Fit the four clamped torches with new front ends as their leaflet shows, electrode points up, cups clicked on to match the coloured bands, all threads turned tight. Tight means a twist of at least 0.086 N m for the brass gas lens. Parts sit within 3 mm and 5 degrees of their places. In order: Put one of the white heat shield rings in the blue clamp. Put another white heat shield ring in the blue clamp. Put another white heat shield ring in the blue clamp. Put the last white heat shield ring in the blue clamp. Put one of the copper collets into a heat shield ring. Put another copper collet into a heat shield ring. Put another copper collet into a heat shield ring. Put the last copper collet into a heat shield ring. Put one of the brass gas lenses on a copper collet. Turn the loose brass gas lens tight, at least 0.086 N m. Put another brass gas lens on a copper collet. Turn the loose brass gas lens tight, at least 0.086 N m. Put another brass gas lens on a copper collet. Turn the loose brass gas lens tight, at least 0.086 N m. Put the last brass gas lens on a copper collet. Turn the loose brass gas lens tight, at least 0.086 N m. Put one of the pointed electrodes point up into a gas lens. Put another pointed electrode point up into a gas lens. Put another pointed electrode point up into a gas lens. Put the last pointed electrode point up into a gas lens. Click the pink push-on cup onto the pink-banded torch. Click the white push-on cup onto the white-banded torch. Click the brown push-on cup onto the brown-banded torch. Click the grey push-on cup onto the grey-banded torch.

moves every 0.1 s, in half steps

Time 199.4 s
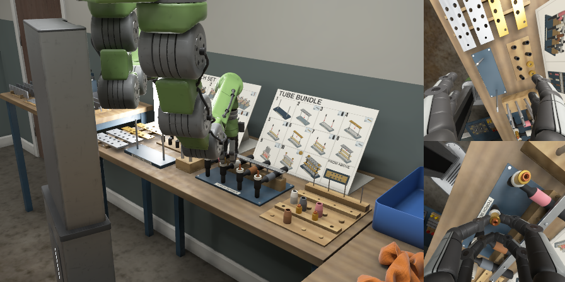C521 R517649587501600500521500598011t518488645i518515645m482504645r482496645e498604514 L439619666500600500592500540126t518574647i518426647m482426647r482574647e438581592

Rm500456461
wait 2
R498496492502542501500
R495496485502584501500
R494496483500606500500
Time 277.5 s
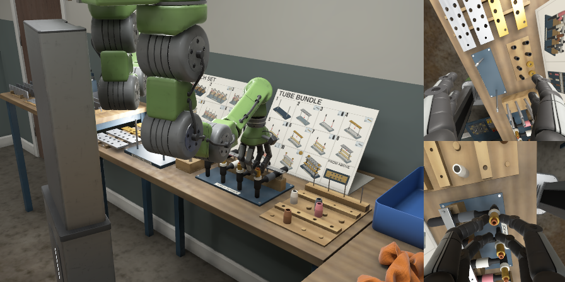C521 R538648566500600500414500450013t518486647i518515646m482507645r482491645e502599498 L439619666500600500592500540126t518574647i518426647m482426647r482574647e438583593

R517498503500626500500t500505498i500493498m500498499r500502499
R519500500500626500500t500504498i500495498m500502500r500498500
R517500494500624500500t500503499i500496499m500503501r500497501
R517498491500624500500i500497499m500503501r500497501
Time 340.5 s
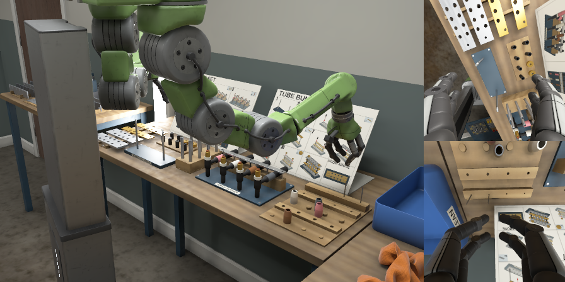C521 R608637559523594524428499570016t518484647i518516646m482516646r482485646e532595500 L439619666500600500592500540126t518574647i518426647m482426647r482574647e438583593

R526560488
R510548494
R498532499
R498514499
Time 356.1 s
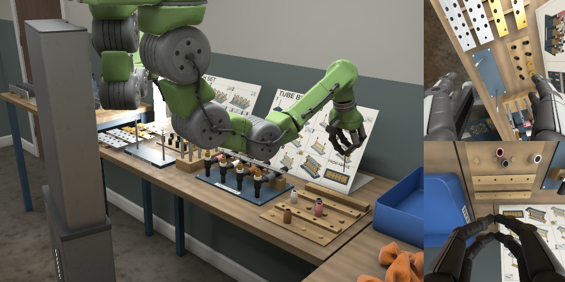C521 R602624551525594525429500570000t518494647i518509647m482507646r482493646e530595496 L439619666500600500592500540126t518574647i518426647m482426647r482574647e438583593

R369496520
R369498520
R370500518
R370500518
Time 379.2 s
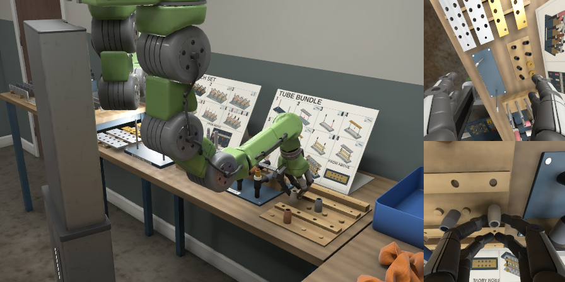C521 R571662557524594525429499570019t518483647i518518647m482508645r482492644e504612486 L439620666500600500592500540126t518574647i518426647m482426647r482574647e438583593

R498446499
R498442499
R497438498
R496436500
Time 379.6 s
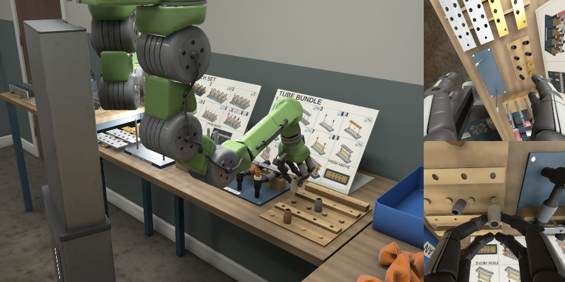C521 R571650558524594525429499570019t518483647i518518647m482508645r482492644e504609487 L439619666500600500592500540126t518574647i518426647m482426647r482574647e438583593

R492434502
R483430509t500505498i500493498m500499500r500501500
R467430516
R452432525t500506498i500492498m500498500r500502500
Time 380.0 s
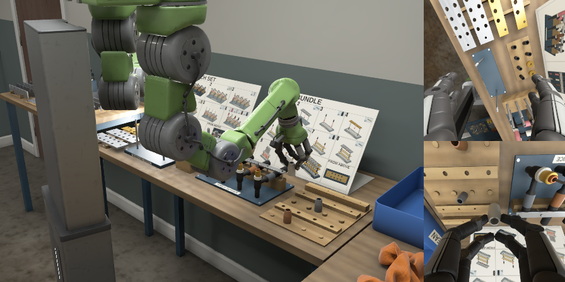C521 R568637560524594525429500570017t518484647i518517647m482508645r482492645e505605490 L439619666500600500592500540126t518574647i518426647m482426647r482574647e438583593

R431442538i500490497m500497499r500503499
R412456550i500492497m500499499r500501499
R397476560
R390488565500500500500t500505498i500493498
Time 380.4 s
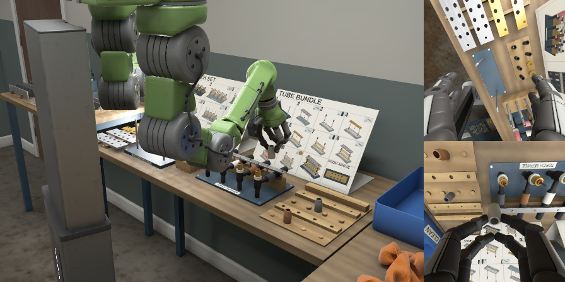C521 R551628570524594525429500570017t518484647i518517647m482507644r482493644e501603494 L439619666500600500592500540126t518574647i518426647m482426647r482574647e438583593

R385494564
R385494564
R387494565i500492497r500501500
R394498561t500506498i500490497m500498500r500502500
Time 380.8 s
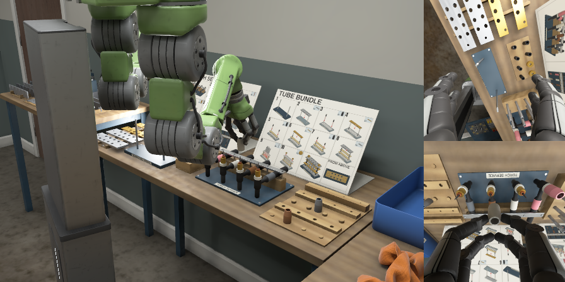C521 R528627584525594524429500570017t518484647i518517647m482507644r482492644e494601501 L439619666500600500592500540126t518574647i518426647m482426647r482574647e438583593

R421508544t500507497i500489496m500496499r500503499
R452516525t500508497i500488496m500495498r500505498
R478514510t500509496i500487495m500494497r500506497
R490508501t500506498i500491497m500498499r500502499
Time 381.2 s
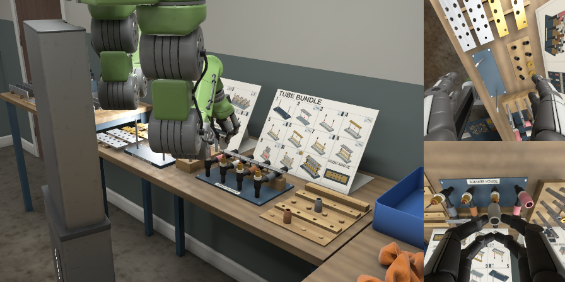C521 R516629591524594524429500570016t518485646i518517647m482506644r482493644e490601505 L439620666500600500592500540126t518574647i518426647m482426647r482574647e438583593

Rt500504499i500493498m500501501r500499501
R499500497
hold
hold
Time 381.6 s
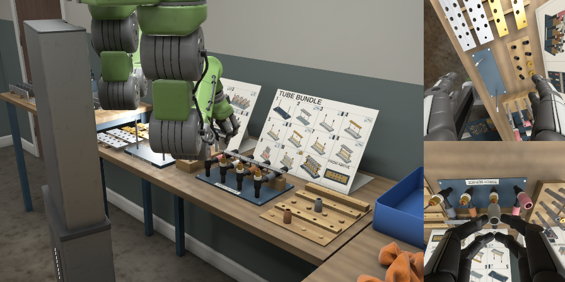C521 R515630591524594525429500570017t518484647i518517647m482507645r482492645e490601505 L439619666500600500592500540126t518574647i518426647m482426647r482574647e438583593

hold
hold
hold
R502496497499500502500
R504496500498500503500
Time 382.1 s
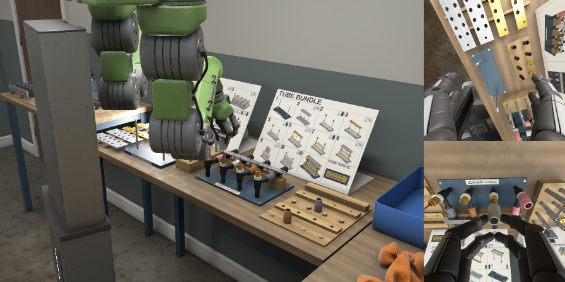C521 R516630591524594524429500570017t518484647i518517647m482507645r482492645e491601505 L439619666500600500592500540126t518574647i518426647m482426647r482574647e438583593

R504502500
R501512498
R499522497
R498528496
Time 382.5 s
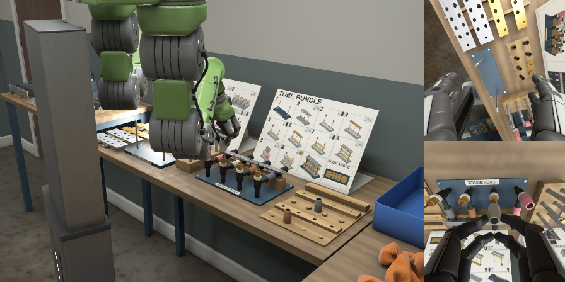C521 R516632592523595524429500570017t518484647i518517647m482507645r482492645e491602506 L439620666500600500592500540126t518574647i518426647m482426647r482574647e438583593

R498532496
R499534497
R499532497
R499528497
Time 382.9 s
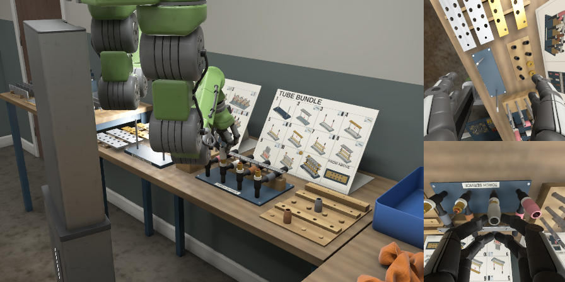C521 R516639592523595524429500570017t518484647i518517647m482507645r482492645e491604504 L439619666500600500592500540126t518574647i518426647m482426647r482574647e438583593

R499518497
hold
Rt501506498i500492498m500498499r500502499
Rt501507497i500490497m500496498r500504498
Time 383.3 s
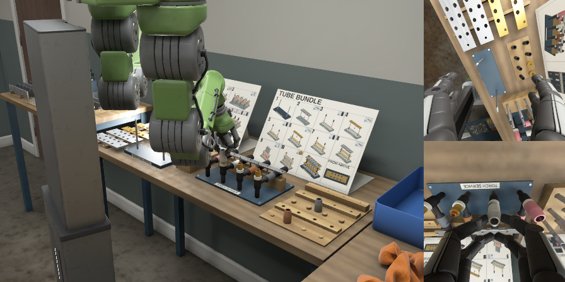C521 R516641592523594524429499570017t518484647i518517647m482507645r482492645e491605504 L439619666500600500592500540126t518574647i518426647m482426647r482574647e438583593

Rt501510496i500486495m500493496r500507496
R498504496t500516493i500477490m500485492r500515492
R498506496t500523488i500467482m500476485r500524485
R499510495t500526486i500463479m500473482r500527483
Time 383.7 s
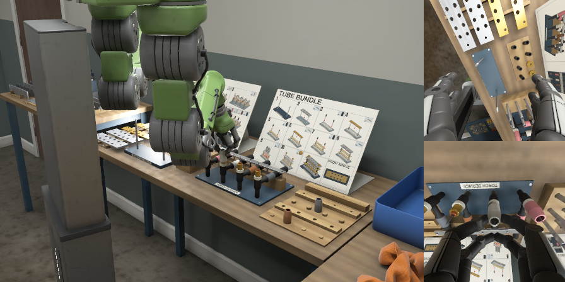C521 R516641592523594524429499570015t518485646i518516646m482505643r482494643e491605504 L439619666500600500592500540126t518574647i518426647m482426647r482574647e438583593

R499516495t500526486i500463479m500472482r500528482
R497522493t500527485i500461477m500471480r500529481
R496524495t501528485i500460476m500470480r500530480
R497524493m500470479
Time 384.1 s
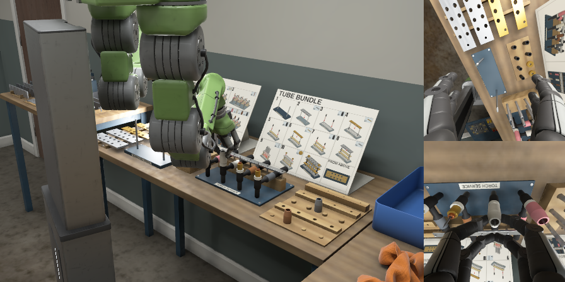C521 R517643592523594524429499570014t518486645i518516646m482505643r482495643e491606503 L439619666500600500592500540126t518574647i518426647m482426647r482574647e438583593

R495528492i500459475m500469479r500531479
R495530492
R495530492
R495520492t500529484i500459474m500468478r500531478
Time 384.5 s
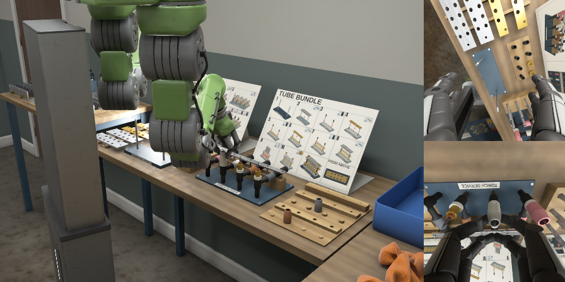C521 R517644592523594525429499570014t518486646i518516646m482505643r482495643e491606504 L439619665500600500592500540126t518574647i518426647m482426647r482574647e438584593

R493508491
R495496492
R495486492
R495486492
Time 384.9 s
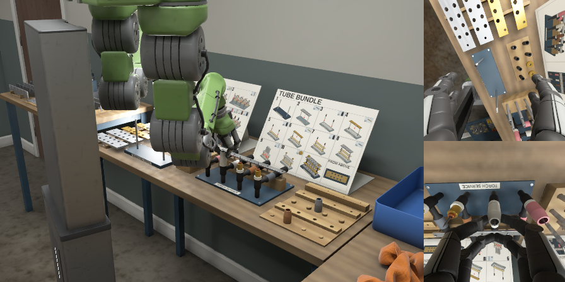C521 R517643592522595523429500570014t517486646i518515646m482504643r482495643e491606504 L439620666500600500592500540126t518574647i518426647m482426647r482574647e438584593

hold
Rt501528484i500460474m500469478r500530479
Rt501527485i500460475m500470479r500530480
R494490494t501521490i500468483m500477486r500523486
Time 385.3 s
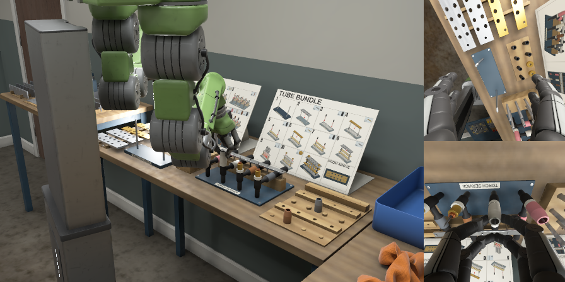C521 R517643592523594524429500570014t518486646i518516646m482505643r482495643e491606503 L439620666500600500592500540126t518574647i518426647m482426647r482574647e438583593

R494494494t500507497i500488496m500491496r500509496
R494498494t499500500i500501500m500500501r500499500
Rt500499500m500501500
Rt500499499i500501499m500501499r500499499
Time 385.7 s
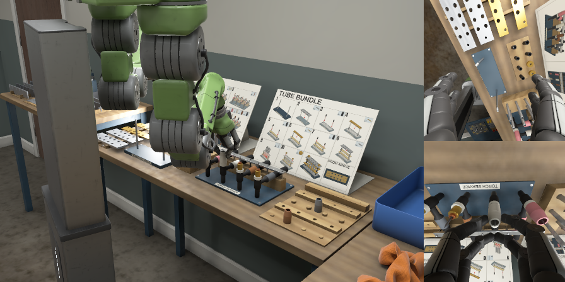C521 R516643592523594524429499570019t517484646i518519647m482506644r482492644e491606503 L439619666500600500592500540126t518574647i518426647m482426647r482574647e438583593

Rt500499499i500501499m500502499r500499499
R499496497t500495499i500504499m500507500r500493500
R499476497t501491500i500508500m500514502r500487502
R499452497i500506501m500514503r500487503
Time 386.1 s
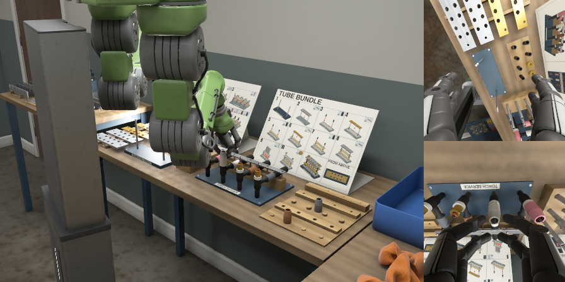C521 R516640591522594524429499570032t518476646i518524646m482516645r482484644e491605504 L439620666500600500592500540126t518574647i518426647m482426647r482574647e438583593

R504432493t501497501i500502500m500511502r500490502
R510428483r500494502
R531444451i500499500
R554468420
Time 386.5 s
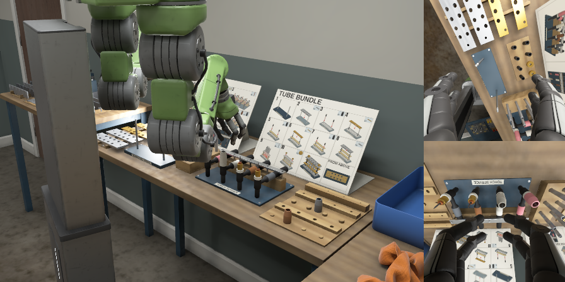C521 R519628588523594524428499570034t519475647i518525646m482523646r482477647e492602503 L439620666500600500592500540126t518574647i518426647m482426647r482574647e438583593

R570490397m500501500r500499500
R578504388e509510419 Le501502503
R580510385499500497500
R579510386
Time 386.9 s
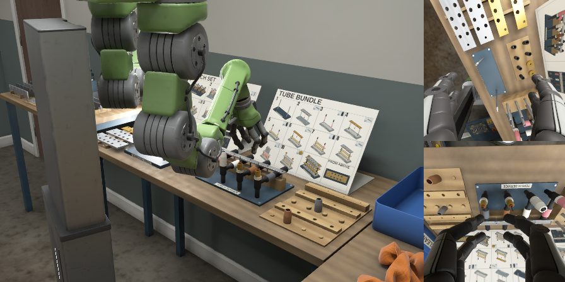C521 R536628564523594525428499570033t519475647i518524647m482524646r482476647e494604488 L439619666500600500592500540126t518574647i518426647m482426647r482574647e438583593

R576512387
R578512388
R577518390499502497500
R571528396
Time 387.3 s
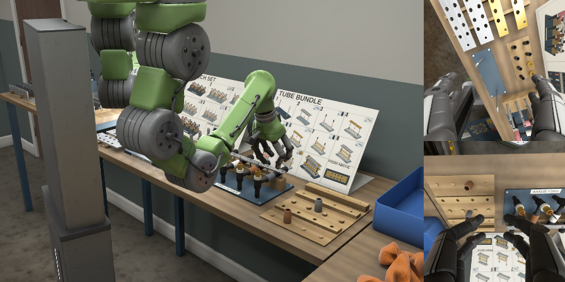C521 R552631542524594525428499570033t519475647i518524647m482524646r482476647e492607475 L439620666500600500592500540126t518574647i518426647m482426647r482574647e438584593

R560544410
R547560428
R531572451
R520574470
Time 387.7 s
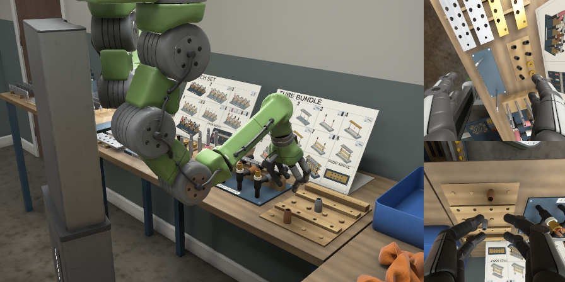C521 R560644529524594525429500570033t519475647i518524647m482524646r482476647e489611470 L439619666500600500592500540126t518574647i518426647m482426647r482574647e438584593

R509564485
R502550492
R499532495
R499516497
